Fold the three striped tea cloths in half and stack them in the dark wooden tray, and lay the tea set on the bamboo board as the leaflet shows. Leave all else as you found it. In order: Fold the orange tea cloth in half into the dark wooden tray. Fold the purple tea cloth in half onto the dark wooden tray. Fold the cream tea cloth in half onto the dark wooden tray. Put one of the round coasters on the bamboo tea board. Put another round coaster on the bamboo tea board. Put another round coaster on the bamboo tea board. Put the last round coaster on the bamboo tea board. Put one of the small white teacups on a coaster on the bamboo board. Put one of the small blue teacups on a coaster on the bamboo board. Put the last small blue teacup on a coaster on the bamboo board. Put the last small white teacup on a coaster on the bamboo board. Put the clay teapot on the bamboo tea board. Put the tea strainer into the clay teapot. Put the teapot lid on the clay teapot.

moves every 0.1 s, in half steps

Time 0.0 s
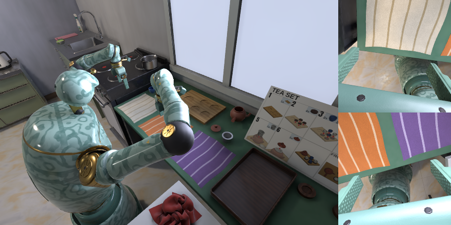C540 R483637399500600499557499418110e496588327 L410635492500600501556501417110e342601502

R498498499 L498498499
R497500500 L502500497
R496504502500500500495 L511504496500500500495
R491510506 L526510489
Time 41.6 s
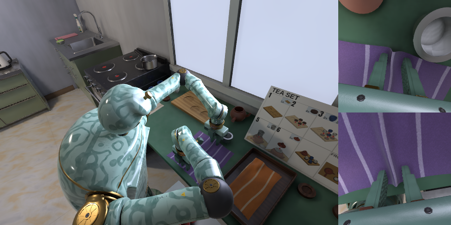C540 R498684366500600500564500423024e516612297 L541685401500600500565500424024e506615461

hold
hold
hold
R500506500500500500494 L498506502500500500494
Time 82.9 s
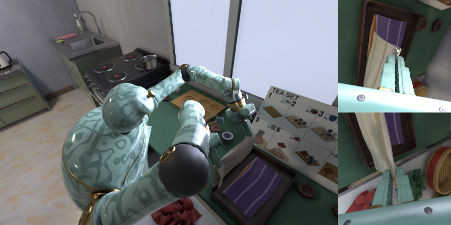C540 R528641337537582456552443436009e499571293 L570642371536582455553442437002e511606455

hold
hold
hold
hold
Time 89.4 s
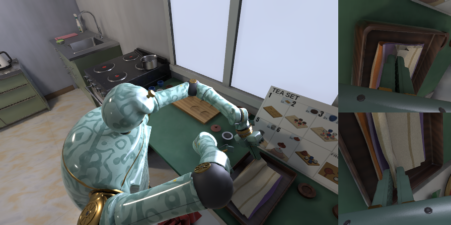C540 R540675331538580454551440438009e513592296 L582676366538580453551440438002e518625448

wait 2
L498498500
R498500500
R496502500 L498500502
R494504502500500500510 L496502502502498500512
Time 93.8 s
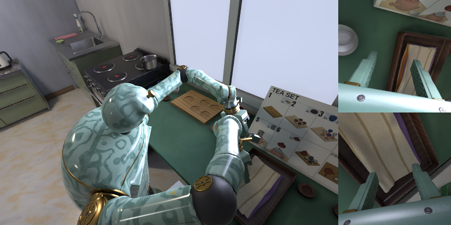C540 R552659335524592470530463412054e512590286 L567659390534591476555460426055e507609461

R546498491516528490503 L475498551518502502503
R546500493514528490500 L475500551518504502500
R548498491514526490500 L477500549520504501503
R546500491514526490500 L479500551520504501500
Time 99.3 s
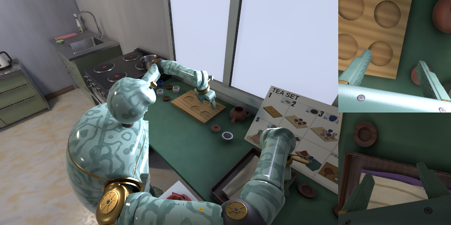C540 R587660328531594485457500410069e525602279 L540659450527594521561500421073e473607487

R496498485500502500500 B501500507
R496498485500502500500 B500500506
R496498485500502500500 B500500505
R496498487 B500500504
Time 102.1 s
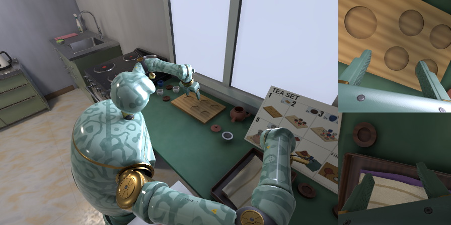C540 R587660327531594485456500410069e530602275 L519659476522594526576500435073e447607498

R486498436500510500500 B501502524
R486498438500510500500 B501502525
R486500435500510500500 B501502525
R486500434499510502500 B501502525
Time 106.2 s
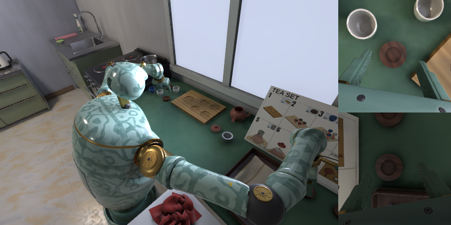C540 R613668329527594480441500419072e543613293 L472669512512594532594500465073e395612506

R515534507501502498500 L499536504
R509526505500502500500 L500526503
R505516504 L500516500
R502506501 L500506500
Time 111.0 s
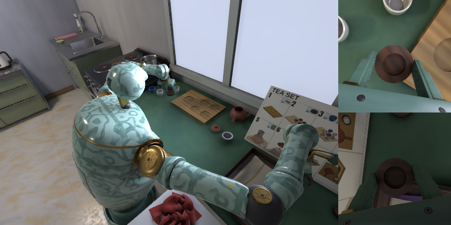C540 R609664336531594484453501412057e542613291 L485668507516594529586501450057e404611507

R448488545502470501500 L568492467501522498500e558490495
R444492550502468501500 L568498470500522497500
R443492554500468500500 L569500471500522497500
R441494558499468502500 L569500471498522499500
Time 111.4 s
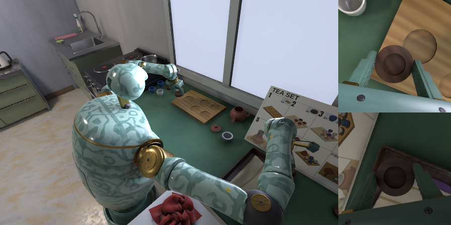C540 R597663346534594492475501403057e540613288 L500668501521594526577500437057e417610505

R438496561500468503500 L568498473501522498500
R437496565502468501500 L570498474501520498500
R439496566502470501500 L567498474501520498500
R442496569500468500500 L566498476500522497500
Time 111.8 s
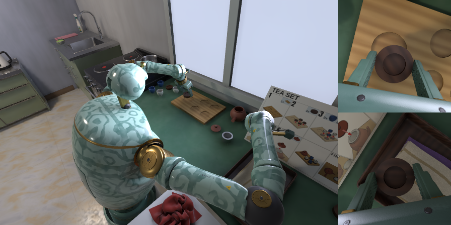C540 R584662360535594499498500400057e541612290 L515668496525594523567501425057e430611502

R444496570500468500500 L563500476500522497500
R446498570502468501500 L557500477500520497500
R449500569502470501500 L554500477501518498500
R452498569502472501500 L550502479501518498500
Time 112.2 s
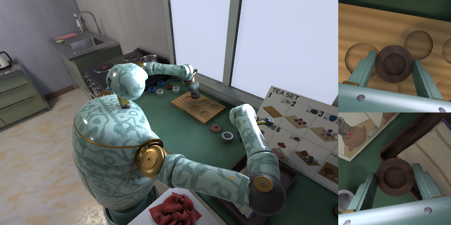C540 R573662374534594507520500402057e545609297 L527668491528594519555500417057e440613498

R452498569500474500500 L546508481500516500500
R454498570500474500500e517480549 L543512481500516500500
R457498566502476501500e515480548 L539514483500514497500
R462498557502478501500 L531514487500512497500
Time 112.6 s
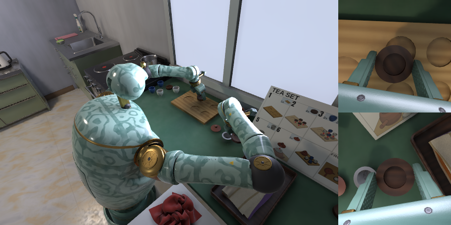C540 R564662388532594513538500407057e548605307 L536671488530594515546500411057e448617493

R469498545502482501500 L524512489501510498500
R479498532501488498500 L516506493
R488498518501494498500 L509502495500504500500
hold
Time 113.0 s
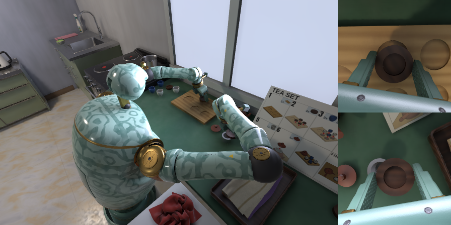C540 R560662394531594516545500410057e550604313 L540673486531594514542500409057e452619491

hold
R498498499
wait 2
L500500500
L500502500
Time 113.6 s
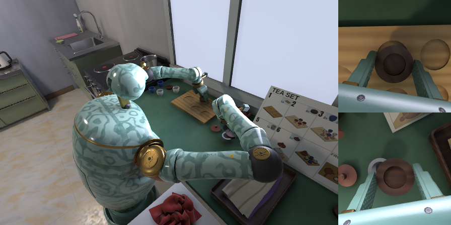C540 R560662394531594516544500410057e550604313 L540673486531594514542500409057e452619491

L500506500
L500510500
L502512501
L502512501
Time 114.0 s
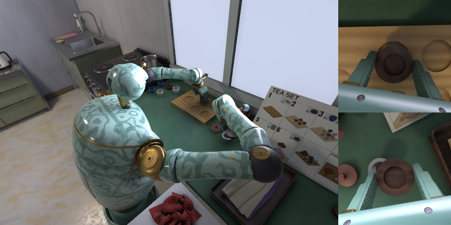C540 R560662394531594516544500410057e550604313 L540675487531594514541500409057e452620491

L502510501
L502510501
L500508500
L500504500
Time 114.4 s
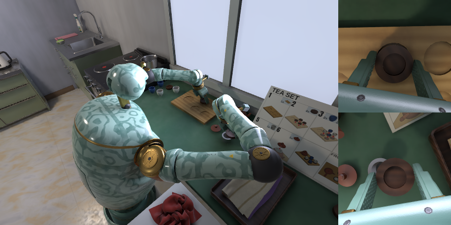C540 R560662394531594516544500410057e550604313 L540677487531594514542500409057e453622491

hold
hold
hold
L500500497
L500502497
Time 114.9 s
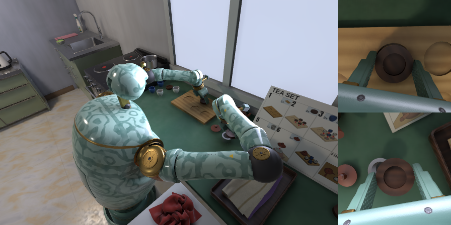C540 R560662394531594516544500410057e550604313 L541678487531594514541500409057e453622491

L500504497
L498504499
L498504499
L498504499
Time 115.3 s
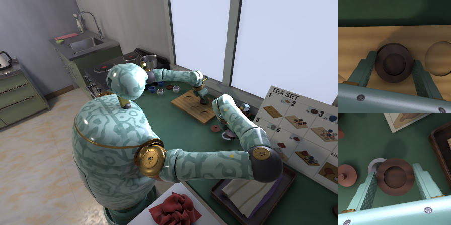C540 R560662394531594516544500410057e550604313 L541679487531594514542500409057e453622491

L498504499
L498504499
L498504499
L500504500
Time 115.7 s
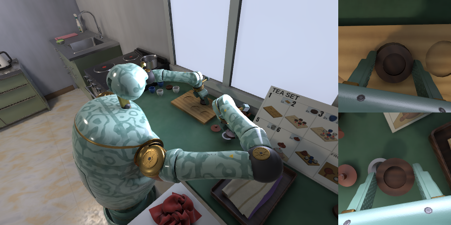C540 R560662394531594516544500410057e550604313 L540680487531594514542500409057e453623491

L500504500
L498498499
hold
hold
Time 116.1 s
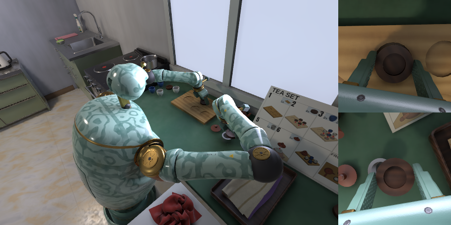C540 R560662394531594516544500410057e550604313 L540680487531594514541500409057e453623491

hold
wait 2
L500498500500500500512
hold
hold
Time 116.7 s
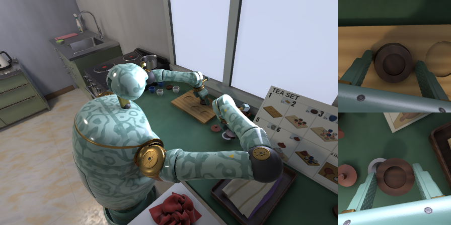C540 R560662394531594516544500410057e550604313 L541680487531594514541500409069e453623491

hold
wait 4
R498498506 L498494499
R493498515500498500500 L497486500
R489500530500494500500 L496474499
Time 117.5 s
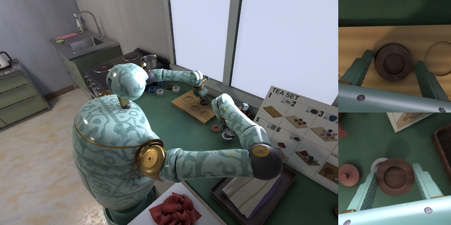C540 R559662397531594516545500411057e550604315 L540678487531594514541500409069e453622491

R486500543500492500500 L494466498501500498500
R481500559500490500500 L492460501
R478500572500488500500 L484460507500502500500
R475498582500484500500 L471464520500504500500
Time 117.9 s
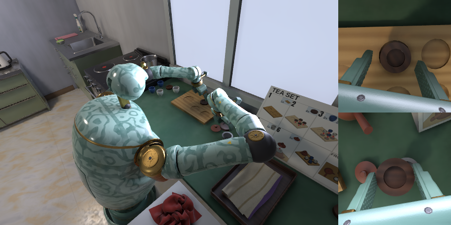C540 R555662410529594517552500415057e552602327 L538670488532594514541500409069e451618492

R472498585500482500500 L457466535500506500503
R472498585502482501500 L445472546500506500500
R476498581503484500500 L440478552500506500500
R482498573501486498500 L442484556500508500500
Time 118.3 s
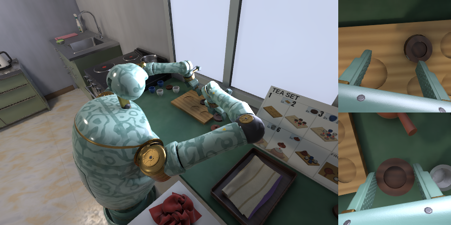C540 R550662428527594521562500422057e551602344 L527665498533594513536500407072e439617499

R488498562501486498500 L445492553499508502500
R492498555501488498500 L445498553499510502500
R495498550503492500500 L443498554500512500500
R495500547500494500500 L441498558500512500500
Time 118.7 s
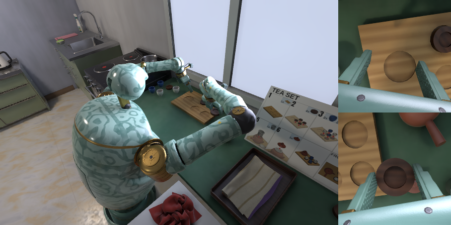C540 R548662439525594523568500427057e549602354 L515664509533594510529500404072e426618504

R498500544500494500500 L441500558500512500500
R500502541501494498500 L439500559500512500500
R501502540501494498500 L441498560500510500500e444502509
R501502540501492498500 L440498562500510500500
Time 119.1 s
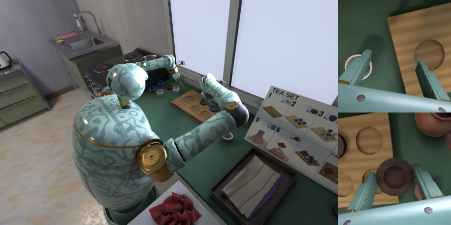C540 R548663449524594524571500430057e546604363 L502664522534594507521500402072e414620507

R503502538500492500500 L441498563500512500500
R504504537500494500500 L444500563500512500500
R505506538501494498500 L447500563500512500500
R505506538501494498500 L450498562502510501500
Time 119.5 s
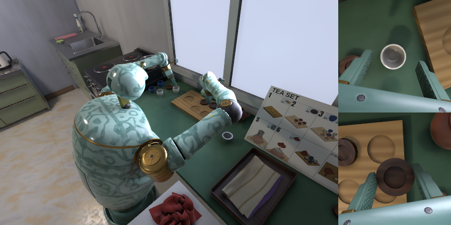C540 R549664457523594525575500434057e543606370 L490665535534594504512500401072e405622508

R507508539500494500500 L454500560503510500500
R510516539500494500500 L458512559501510498500
R511526537501494498500 L460526555500508500500
R512530533 L469534545500506500500
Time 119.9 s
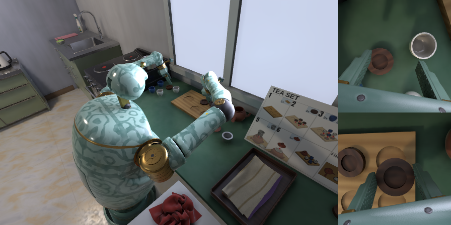C540 R551669465522594526578500437057e539610377 L481668547534594501505500400072e402624508

R510530526501498498500 L475530537
R506520518 L483522525503502500500
R504510511502498501500 L489514514
R500504503
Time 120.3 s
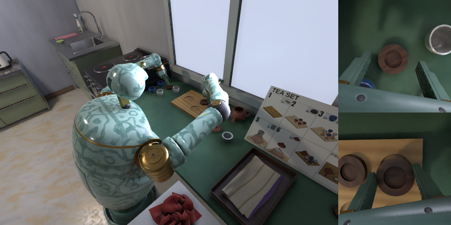C540 R553673469521594527578500438057e537614382 L478673552535594501503500400072e402626508

L499500502500500500500
hold
hold
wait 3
L500498497
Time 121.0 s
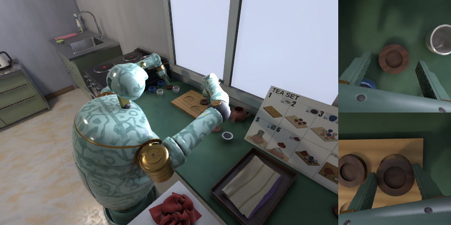C540 R552673469521594527578501438057e537614382 L478673552535594501503500400072e402626508

hold
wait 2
R500500500 L500500500
L500504500
R499502502 L501510498
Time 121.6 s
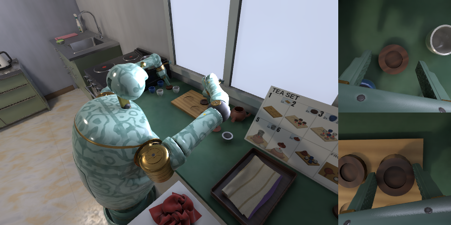C540 R553673469521594527578501438057e537615382 L478674552535594501503500400072e402627508

R499504502 L500516497
R500506500 L500520497
R500506500 L498522499
R502506501 L501522498e500502500
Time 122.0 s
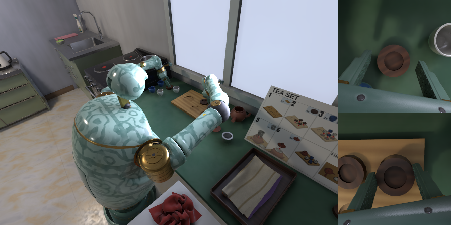C540 R553675469521594527578501438057e537616382 L478678552535594501503500400072e402628507

R500506503 L501522498499500502500
R500506500 L501520498
R498506499 L501518498
R498504499 L500512500
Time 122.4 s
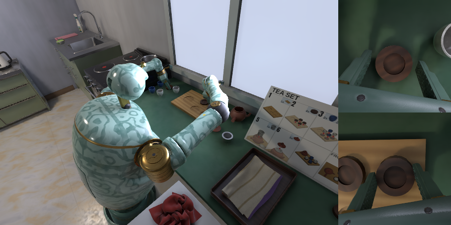C540 R553676470521594527578501438057e537617383 L479683552534594500503500400072e403629507

R499502502 L498508499
hold
hold
hold
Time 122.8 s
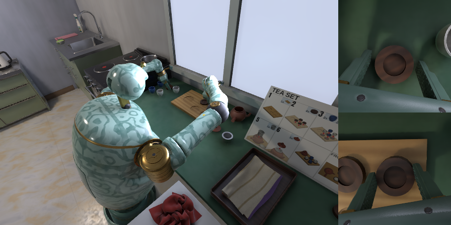C540 R553677470521594527578501438057e536617383 L479684552534594500503500400072e403630507

L500498500500498500489
hold
hold
hold
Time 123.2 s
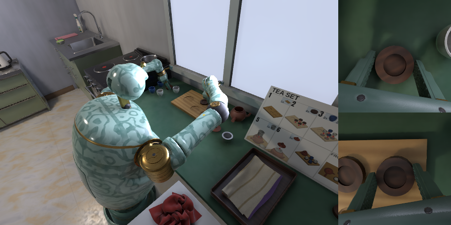C540 R553677470521594527578501438057e536617383 L479684552534594501503500400061e403630507

L498498499500500500489
hold
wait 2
L498498499501500498490
hold
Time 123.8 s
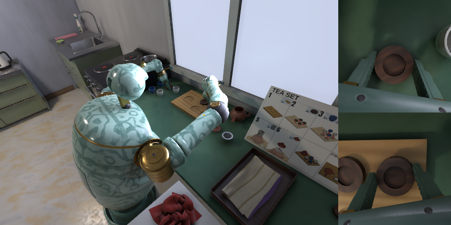C540 R553677470521594527578501438057e536617383 L479684552534594501503500400057e403630507

hold
hold
R500500497
R498502496
R498504496
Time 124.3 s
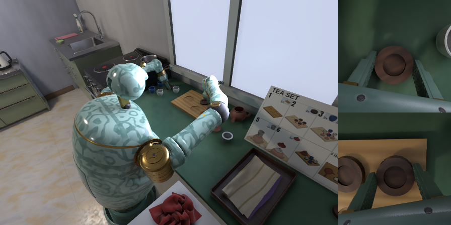C540 R553677470521594527578501438057e537617383 L478684552534594501503500400057e403630507

R500504497
R501504498
R500502500
R498502499
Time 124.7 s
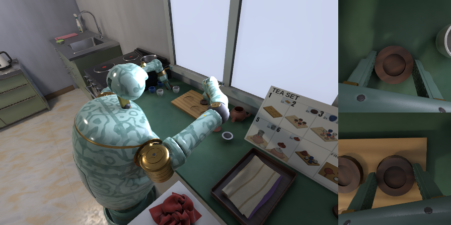C540 R553678470521594527578501438057e537618383 L479684552534594501503500400057e403630507

R498504499
hold
R498498499
hold
